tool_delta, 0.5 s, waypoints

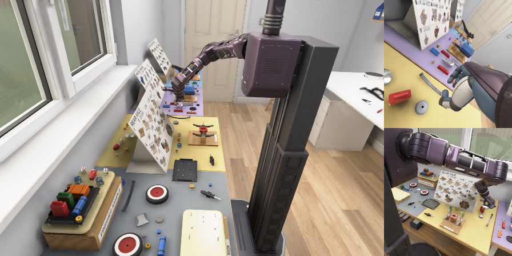R -81 614 1344, -5 100 -1, 6 2 100, 9, tips 15 24 90, 15 55 92, 5 36 62, -8 34 56, -18 33 50. Base. Camera 734, 2 50 86, 100 -3 0

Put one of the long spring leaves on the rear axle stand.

R467541566498494509505t499497500i499503500m500500499r500500500l500500500 B500500500
